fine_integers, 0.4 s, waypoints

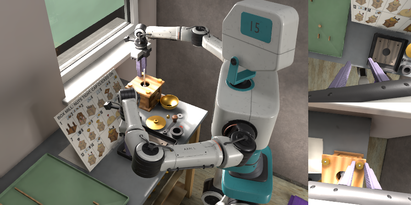R 571 -455 130, 0 0 -100, -33 -94 0, 31. L 450 139 197, 0 0 -100, 5 -100 0, 61. Base. Camera 140 1009 1215, 18 -74 -65, -97 -24 0
57085,-45537,12965,30941,-5322,-42,3147,44977,13915,19739,31383,844,-26,6080,0,0,0

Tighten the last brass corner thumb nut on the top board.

57081,-45527,13058,29855,9773,2,3146,44973,13919,19736,31382,845,-27,6080,-1,-1,2
